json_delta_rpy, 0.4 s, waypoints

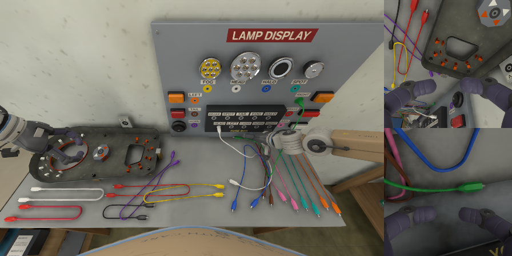R 516 -282 890, 64 22 -74, -3 96 26, 24, tips 0 -21 130, 0 20 130. L 331 343 1075, 22 -38 -90, 87 50 0, 26, tips 0 22 130, 0 -21 131. Base. Head 0 50. Camera 93 1 1468, 63 0 -77, 0 -100 0

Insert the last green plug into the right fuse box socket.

{"right": {"position": {"x": 9.4, "y": 7.4, "z": -7.4}, "rotation": {"roll": 0.0, "pitch": -0.5, "yaw": -0.8}, "grip": 0.21, "thumb": {"thumb_x": 0.0, "thumb_y": 0.3, "thumb_z": -0.5}, "index": {"index_x": 0.0, "index_y": 1.7, "index_z": 0.5}}, "left": {"position": {"x": -0.6, "y": -0.4, "z": 0.3}, "rotation": {"roll": 0.0, "pitch": 0.1, "yaw": 0.0}, "thumb": {"thumb_x": 0.0, "thumb_y": 0.0, "thumb_z": -0.2}, "index": {"index_x": 0.0, "index_y": 0.0, "index_z": -0.4}}}
